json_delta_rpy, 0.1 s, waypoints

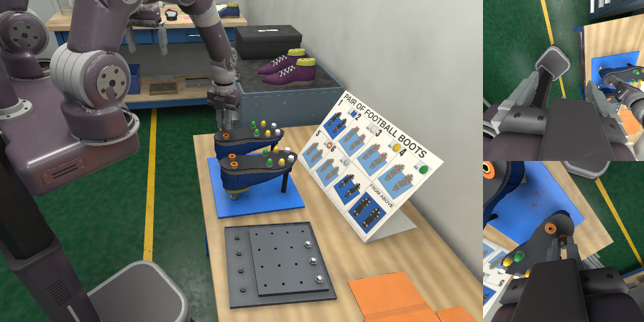R 465 -109 185, 1 0 -100, -41 91 0, 16. L 370 139 390, 0 0 -100, 57 -82 0, 94. Base. Camera -140 -749 724, 58 53 -62, 69 -72 3

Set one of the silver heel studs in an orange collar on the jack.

{"right": {"position": {"x": -0.2, "y": -0.1, "z": -0.3}, "rotation": {"roll": 0.0, "pitch": 0.1, "yaw": 0.1}, "grip": 0.00}, "left": {"position": {"x": -0.1, "y": -0.6, "z": 0.1}, "rotation": {"roll": 0.2, "pitch": -0.1, "yaw": -0.1}}, "base": {"forward": -0.2, "left": 0.2, "turn_left": 0.0}}
